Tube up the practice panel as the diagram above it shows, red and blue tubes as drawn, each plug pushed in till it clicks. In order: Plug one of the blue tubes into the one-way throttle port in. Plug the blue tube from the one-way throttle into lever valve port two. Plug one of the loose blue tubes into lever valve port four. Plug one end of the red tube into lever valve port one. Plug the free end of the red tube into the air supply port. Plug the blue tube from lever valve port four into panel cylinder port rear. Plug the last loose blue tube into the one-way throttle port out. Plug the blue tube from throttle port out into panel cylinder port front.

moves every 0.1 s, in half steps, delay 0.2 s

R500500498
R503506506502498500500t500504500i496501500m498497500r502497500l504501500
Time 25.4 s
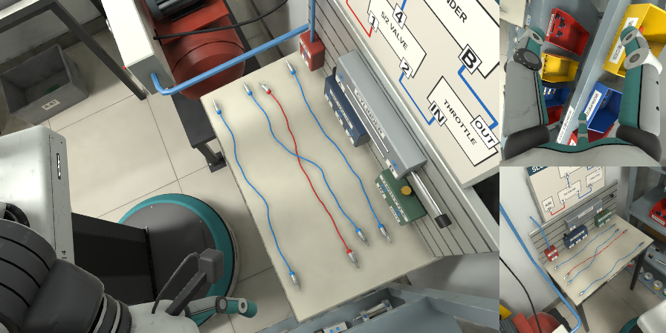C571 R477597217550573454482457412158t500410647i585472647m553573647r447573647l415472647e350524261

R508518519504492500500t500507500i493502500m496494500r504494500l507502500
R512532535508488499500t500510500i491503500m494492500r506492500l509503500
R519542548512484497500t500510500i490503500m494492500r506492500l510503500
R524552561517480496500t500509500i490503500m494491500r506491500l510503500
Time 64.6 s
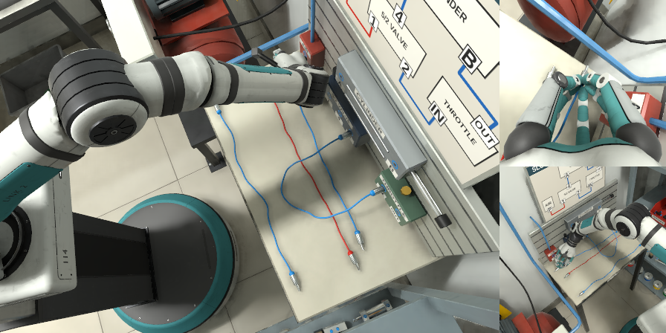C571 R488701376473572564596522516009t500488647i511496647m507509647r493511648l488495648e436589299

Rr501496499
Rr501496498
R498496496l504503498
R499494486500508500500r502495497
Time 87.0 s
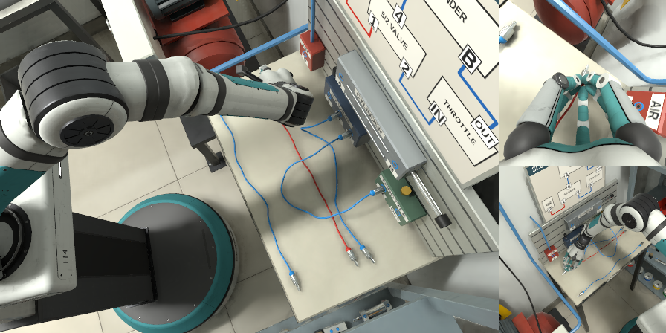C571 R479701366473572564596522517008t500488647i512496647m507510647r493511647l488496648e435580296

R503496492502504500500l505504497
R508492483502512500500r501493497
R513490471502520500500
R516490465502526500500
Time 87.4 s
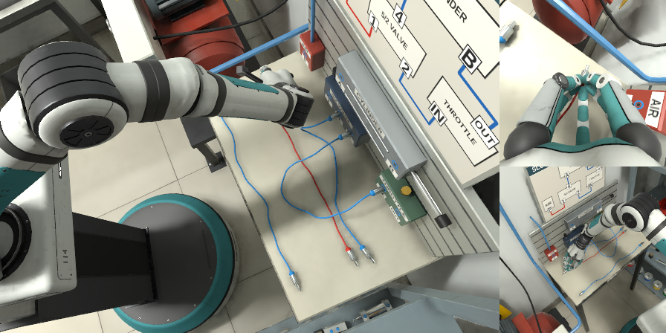C571 R480701365474572565597522514008t500488647i512496647m507510647r493510647l489496647e435580295

R518488466506530501500
R517488468508534501500r501493496l505505496
R515490469508536501500
R513492473510536499500
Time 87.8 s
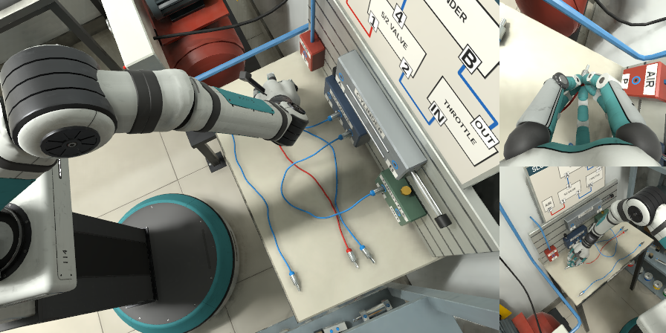C571 R484699359487570571597522496008t500488647i512496647m507510647r493510647l489496647e434575291

R510492479510536499500
R510492481508536499500r501492497l505505497
R510492483508536499500
R508494485508536499500
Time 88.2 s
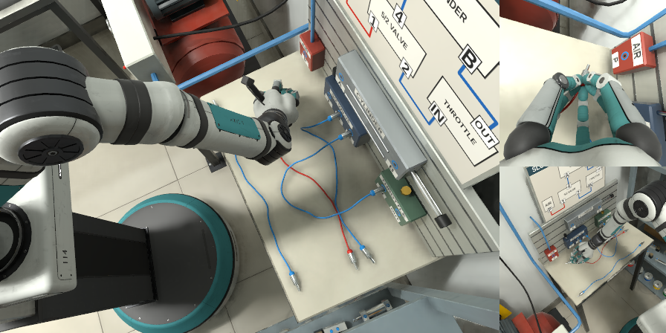C571 R487698354507565576593524471008t500488647i512496647m507510647r494510646l489496647e433570287

R508494485508536497500
R507494487506536497500l506506496
R507494489504536496500
R507494491504536496500r501492496
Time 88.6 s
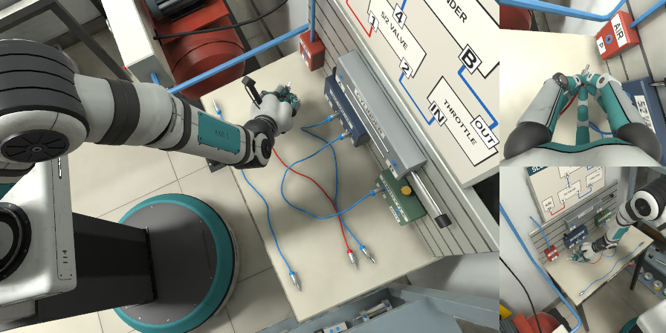C571 R490697351528560575582525449008t500488647i512496647m507510647r494509647l489496647e432567287

R507494489504538496500
R507494489504538498500l506507496
R509494491504538498500
R511494491502536496500
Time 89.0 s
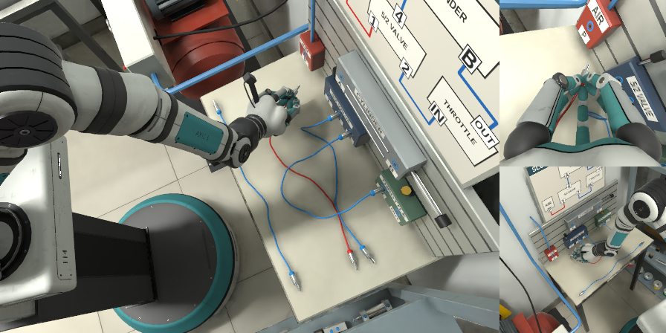C571 R493696349548557566566525430008t500488647i512496647m507510647r494509647l489496647e429565291

R513494489500536496500l506507496
R513494489500538498500
R515494491500536500500
R519492492500534500500
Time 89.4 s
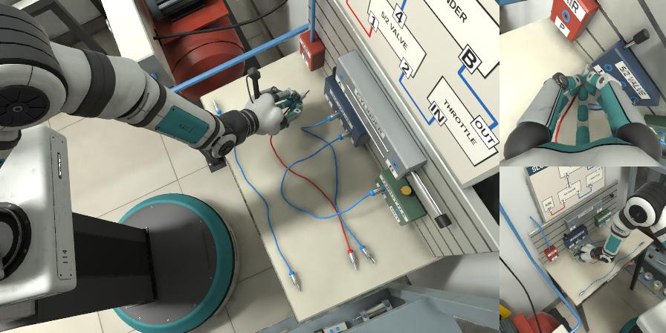C571 R496695347565556552546525415008t500488647i512496647m507510647r494509647l489496647e425564296

R523492490500528500500l507507496
R523494490500522500500
R521494492500514500500
R515494495r500491496
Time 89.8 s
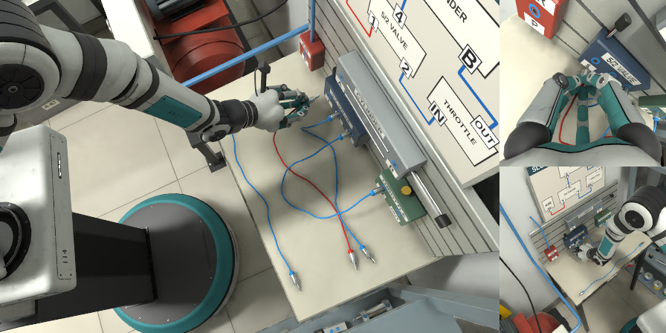C571 R501694345575556536525526407008t500488647i512496647m507510647r494509647l489496647e422564301

R506496497500502500500
hold
Rl506507495
hold
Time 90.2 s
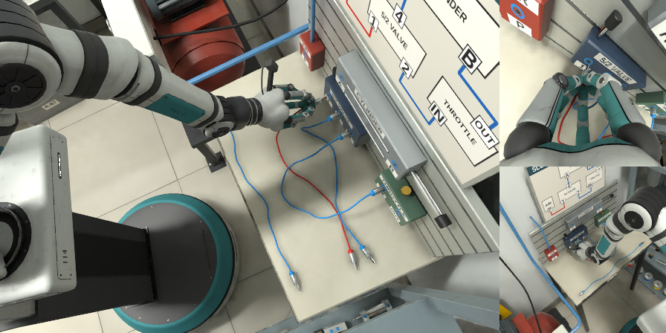C571 R504694344576556532521526406008t500488647i512496647m507510647r494509647l490496647e423564301

hold
hold
R500498498
R502500500
R504500504
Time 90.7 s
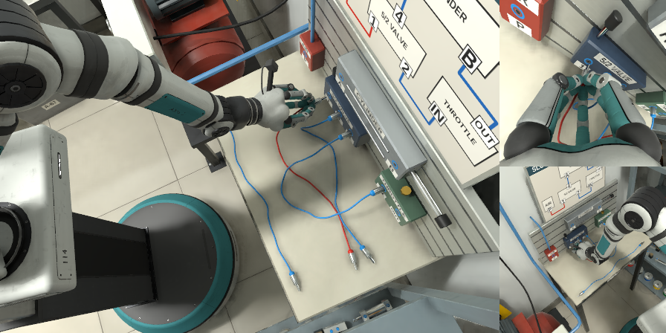C571 R504694344576556532521526406007t500488647i512496647m507510647r494509647l489496647e422565301

R504500504
R504498502
R504498500r500491495
R504498498
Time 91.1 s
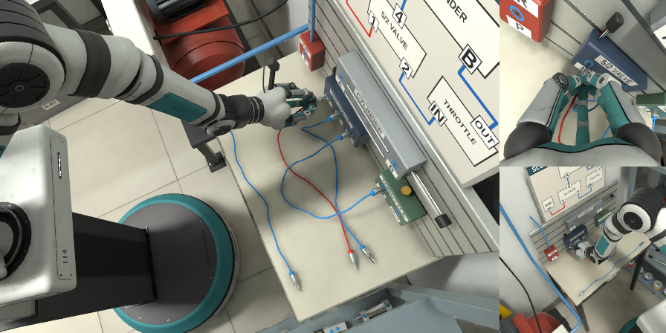C571 R505694345576556532521526406007t500488647i512496647m507510647r494509647l489496647e423565302

R506498501
R508496501
R508496501
R506498501r500490496
